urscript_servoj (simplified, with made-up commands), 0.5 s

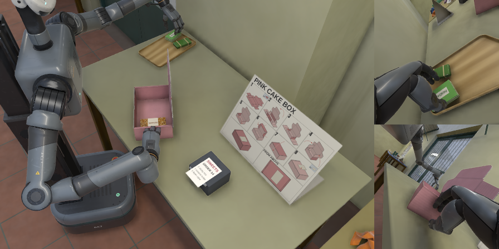R joints -23 51 10 125 122 -66 -75, 372 -206 48, 14 60 -79, 18 77 62, 29, tips 17 24 123, 26 70 124, 6 70 125, -15 71 121. L joints 30 56 4 61 80 -87 -62, 583 530 61, 0 0 -100, -66 75 0, 53, tips 17 -12 124, 27 -81 125, 6 -82 124, -16 -82 121. Torso joints 580. Base. Camera 366 -1006 1107, 12 62 -77, 98 -19 0
right: servoj([-0.4088, 0.8829, 0.1709, 2.1759, 2.1317, -1.1449, -1.3110])
right: rq_move(177)
right: set_thumb([0.017, 0.024, 0.123])
right: set_index([0.026, 0.070, 0.124])
right: set_middle([0.006, 0.070, 0.125])
right: set_ring([-0.015, 0.071, 0.121])
left: servoj([0.5253, 0.9711, 0.0619, 1.0711, 1.4035, -1.5167, -1.0870])
left: rq_move(115)
left: set_thumb([0.017, -0.012, 0.124])
left: set_index([0.027, -0.081, 0.125])
left: set_middle([0.006, -0.082, 0.124])
left: set_ring([-0.016, -0.082, 0.121])
set_torso([0.580])
set_base([0.000, 0.000, 0.0000])

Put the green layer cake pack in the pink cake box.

left: servoj([0.5404, 0.9530, 0.0461, 1.0220, 1.3931, -1.4949, -1.1224])
left: rq_move(105)
left: set_thumb([0.017, -0.010, 0.124])
left: set_index([0.027, -0.083, 0.125])
left: set_middle([0.006, -0.084, 0.124])
left: set_ring([-0.016, -0.084, 0.121])
set_base([0.000, 0.000, 0.0001])
